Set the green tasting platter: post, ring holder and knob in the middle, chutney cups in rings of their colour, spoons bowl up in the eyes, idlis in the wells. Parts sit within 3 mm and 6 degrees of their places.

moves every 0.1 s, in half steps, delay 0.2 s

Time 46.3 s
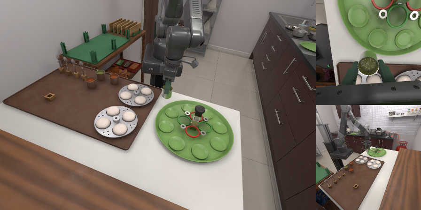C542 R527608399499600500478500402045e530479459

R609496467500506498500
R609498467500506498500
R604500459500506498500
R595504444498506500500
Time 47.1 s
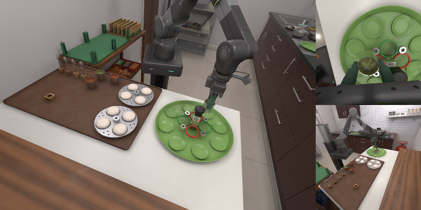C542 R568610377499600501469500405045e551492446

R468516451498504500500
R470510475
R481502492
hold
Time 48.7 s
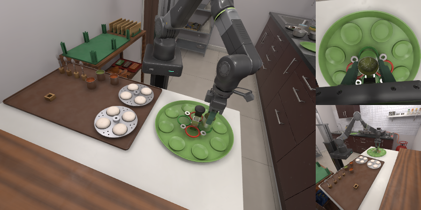C542 R563615365500600500467500406045e550499437

R498528502
R500532502
R500528502
R500518502
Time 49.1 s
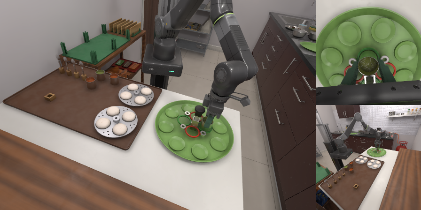C542 R562621365500600500467500406045e551503434

R498506502
hold
hold
hold
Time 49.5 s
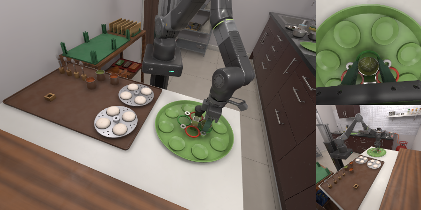C542 R562625365500600500467500406045e551504433

R500500502500500500513
hold
hold
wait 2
R498498502
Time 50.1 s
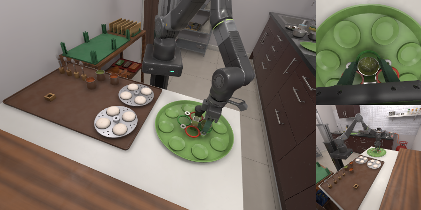C542 R563625365500600500467500406058e551504433

hold
hold
hold
R498482502
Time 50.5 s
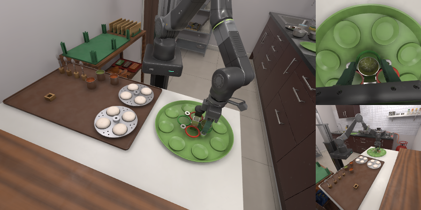C542 R563625365500600500467500406058e551504433

R501462506500500500506
R512442521500498500500
R524432542500496500500
R524438570500496500500
R514454590500494500500
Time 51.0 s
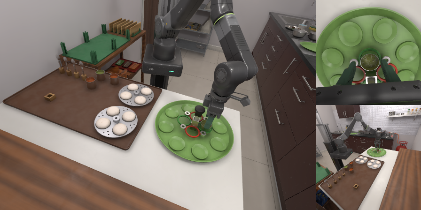C542 R564616368500600500468500405058e551497440

R482472595500494500500
R448484590500494500500
R421494577500494498500
R410502566
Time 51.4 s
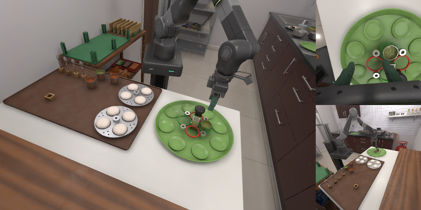C542 R564608386499600500472500404064e547485454

R403506558502496500500
R401506552502494502500
R399506549500494502500
R398506547500494500500
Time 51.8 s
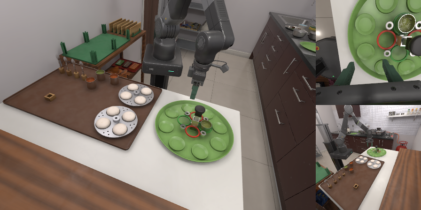C542 R544608400500600500476500403064e537479460

R398506547500494500500
R398508545500494500500
R398508545500494502500
R398506545500494502500
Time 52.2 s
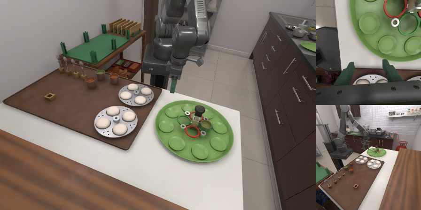C542 R522610409501600500480500402064e527476464

R398506545500494502500
R398506545500496502500
R398508545502494502500
R398508545502494502500
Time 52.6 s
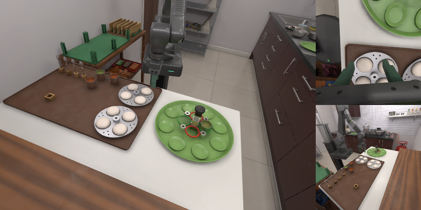C542 R500612419501600499484500401064e516475466

R398508545500494502500
R398508545500494502500
R398508545
R398508545500496502500
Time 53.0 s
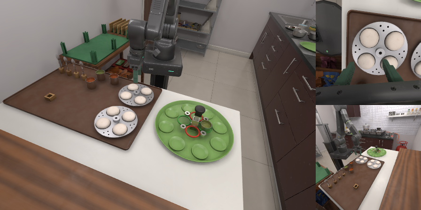C542 R478613428500600500489500401064e505475467

R406508540500494500500
R419508533502494502500
R442506525502496502500
R462504517
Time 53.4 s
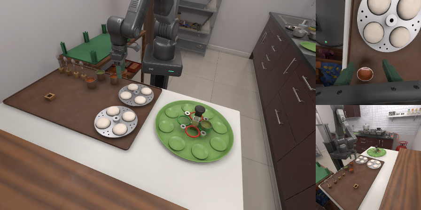C542 R458615437501600499492499400064e493478468

R483500509
hold
hold
hold
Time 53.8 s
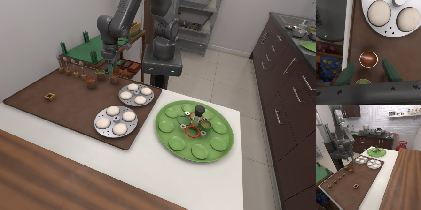C542 R450616440500600500494500400064e490478468

R500500500
hold
R502508500
R502526500
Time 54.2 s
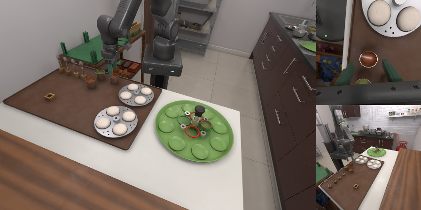C542 R450616440500600500494500400064e490478468

R502536500
R502534500
R502524500
hold
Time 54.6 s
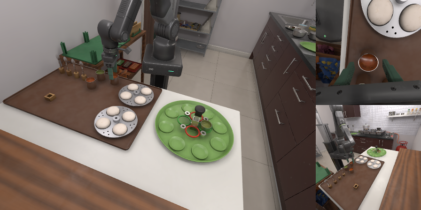C542 R450623440500600500494500400064e486482463

R502502502
hold
R502498502500500500476
hold
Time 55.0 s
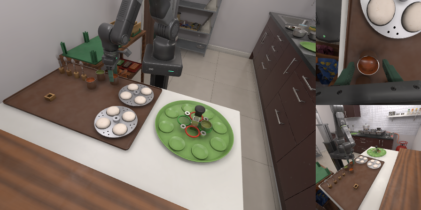C542 R451624440500600500494500400064e486483462

hold
hold
hold
hold
hold
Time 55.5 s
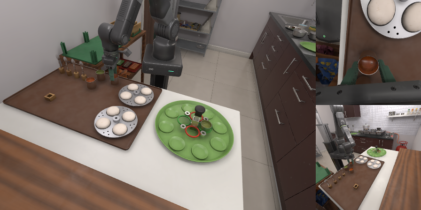C542 R451624440500600500494500400045e486483462

hold
hold
R502500500
R504500500
hold
R504500500
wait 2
R512478495500492500500
R527456488500484500500
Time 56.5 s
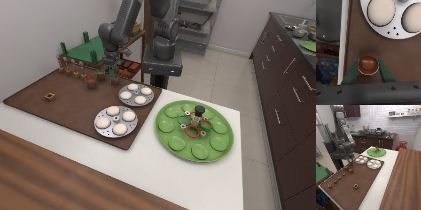C542 R451624440500600500494500400045e486483462

R552446474500476500500
R578450463500470500500
R592460454500468500500
R599472452498468500500
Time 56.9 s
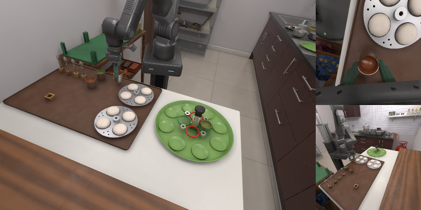C542 R461615435500600500510500401045e497477467

R599482450498468500500
R601488451500466498500
R601494449500466498500
R601500449500468498500
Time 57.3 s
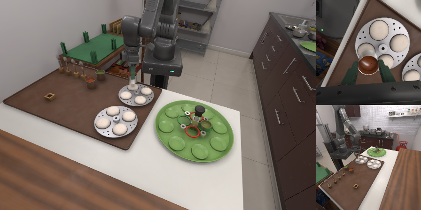C542 R482610424499600500534500406045e510474468

R601502451500468498500
R601502449498466498500
R601500449498466498500
R599498448500468500500
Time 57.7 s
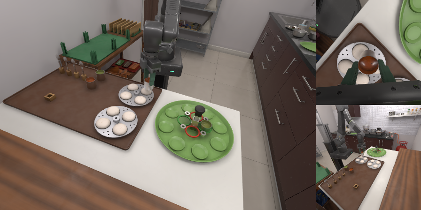C542 R504610414500600500556500417045e520476464

R599498448500468500500
R601500449498468498500
R601500449498468498500
R601500451500466498500
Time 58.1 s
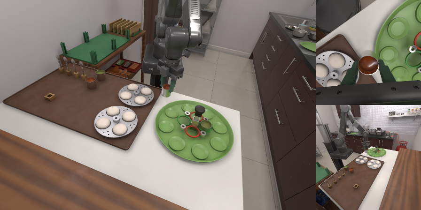C542 R526610403499600500574500433045e530478459

R597502446500466498500
R591506444500468500500
R577508441500472500500
R560510439498474498500
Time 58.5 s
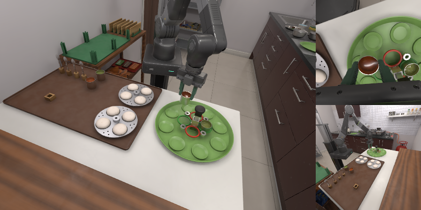C542 R547611391499600500588501453045e541484453

R534510451498482498500
R515508467500488500500
R505502484
hold
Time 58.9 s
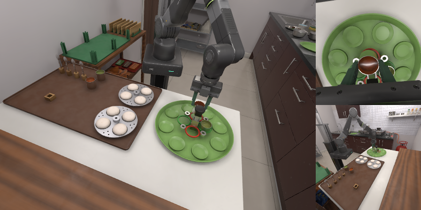C542 R556613381500600500594500466045e546490446

R498498502498500498500
R498498502
hold
hold
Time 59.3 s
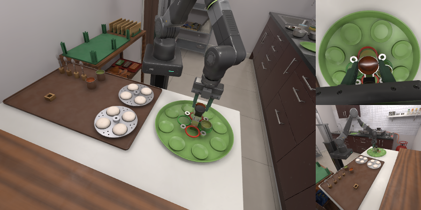C542 R556613380500600500594500467045e546490446

hold
R498498502
R496498502
hold
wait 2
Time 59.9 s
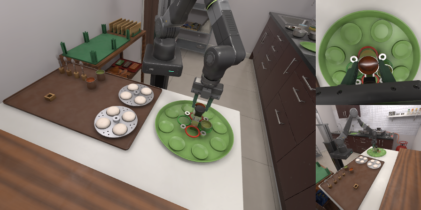C542 R556614380500600500594500467045e545490446

R500506502
R498516502
R498522502
R498524502
R500530502
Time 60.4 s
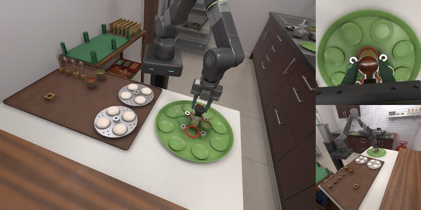C542 R555617380500600500594500467045e546492444

R500532502
R500526502
R500518502
R500508502
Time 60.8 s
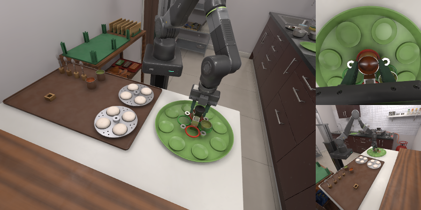C542 R556623380500600500594500467045e548495441

hold
hold
R498500502500500500513
hold
hold
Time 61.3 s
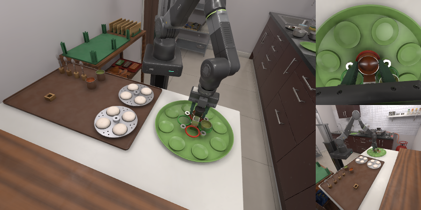C542 R556624380500600500594500467045e548496440

hold
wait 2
R500482500
R496464504500498500506
R479450514500492500500
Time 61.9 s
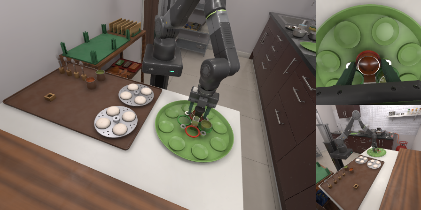C542 R556625380500600500594500467058e548495441

R456448526500486500500
R428456540500480500500
R411470552500478500500
R401482558500476500500
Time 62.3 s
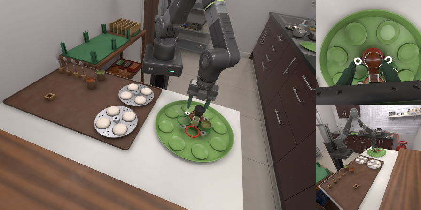C542 R549614383500600500597500474064e541487448

R399490557500476500500
R401496558500476502500
R401500558500476502500
R400502560500476502500
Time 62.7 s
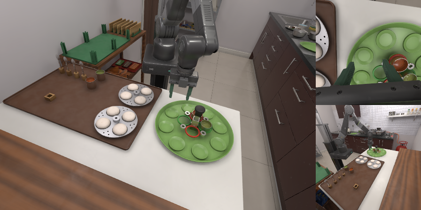C542 R528611395501600500600499492064e530481455

R400504560502478500500
R401504558500478500500
R399504557500476502500
R401504558500476502500
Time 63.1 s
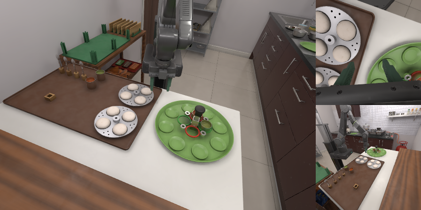C542 R507612407501600500600499509064e519478460

R401504558502476502500
R399504555500476502500
R399504553500476502500
R399506555500476502500
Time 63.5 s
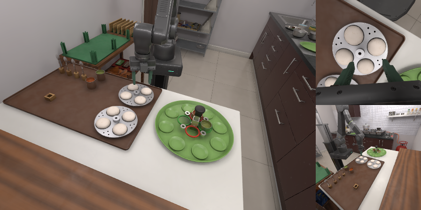C542 R485613419501600500596499527064e508477463

R399506555502476502500
R399504555502476502500
R399504553500476502500
R399506553500476502500
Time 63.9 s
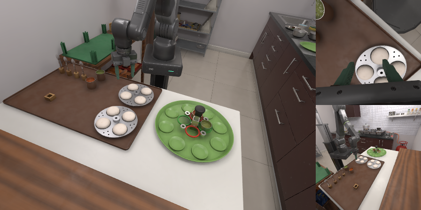C542 R463614430501600500590499544064e496477466

R399506553500478502500
R407504550502480502500
R420504543502482502500
R441502531500486502500
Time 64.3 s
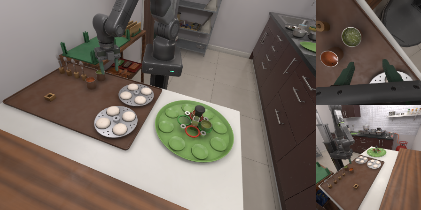C542 R441616442501600499581500559064e483480469

R462502521500490502500
R483500509
hold
R500498500
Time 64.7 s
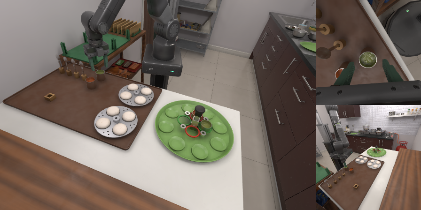C542 R430616448500600499575500566064e478482471

hold
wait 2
R504498500
R504498498
hold
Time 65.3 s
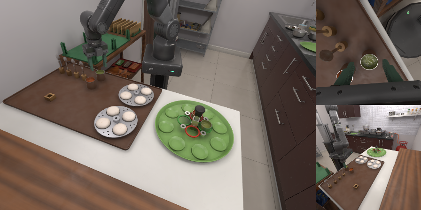C542 R430616448500600500575500566064e478482471

R502500500
hold
hold
R506516499
R510534497
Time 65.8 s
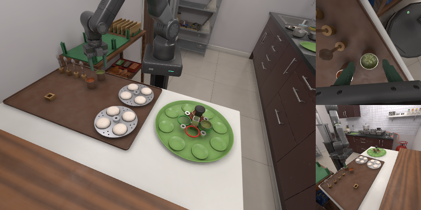C542 R430616447500600500575500566064e478482470

R508538499
R504530500
R502516502
R502504500500500500500
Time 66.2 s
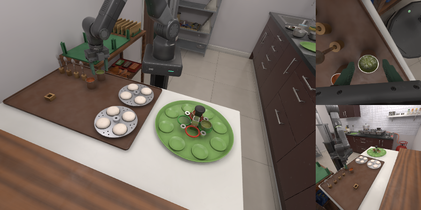C542 R431624447500600500575500566064e475485466

hold
R502498500500500500476
hold
hold
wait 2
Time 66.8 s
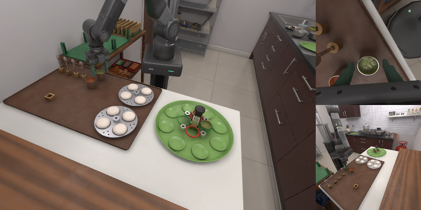C542 R431624447500600500575500566064e474486466

R502500502
hold
R502500502500500500493
R502500502500500500504
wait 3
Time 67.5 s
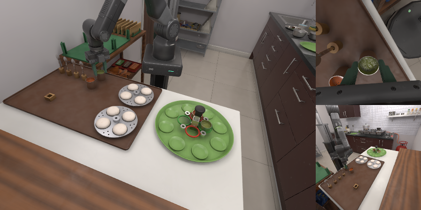C542 R431624447500600500575500566046e474486466

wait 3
R513480493500496500500
R525460484500494500500
R551452466500492500500
R573458450500490500500
R587468441500488500500
R592478440500488500500
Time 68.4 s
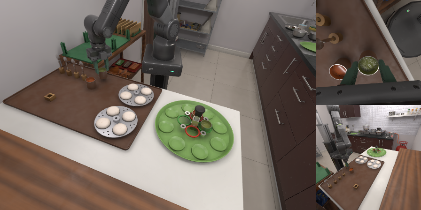C542 R439617442500600500572500570046e485480467

R592486438500488500500
R592490438498488498500
R592492440498488498500
R592492440500488500500
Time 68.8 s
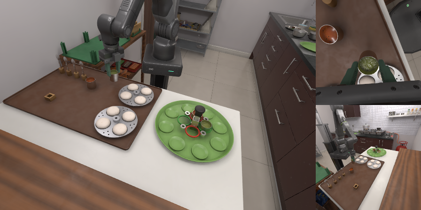C542 R458613429499600501565500576046e497478465

R592496438500488500500
R592498438498488498500
R592498438498488498500
R592498438498488500500
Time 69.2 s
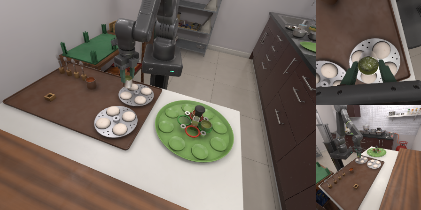C542 R478612416499600501558500581046e508478461

R592498438500488500500
R592498438500488498500
R592498438500488498500
R592498438498488498500
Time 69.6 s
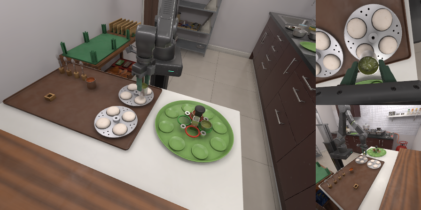C542 R497611402499600500551500586046e518480455

R590498438498488500500
R590498438500488500500
R590502438500490498500
R590504440498490498500
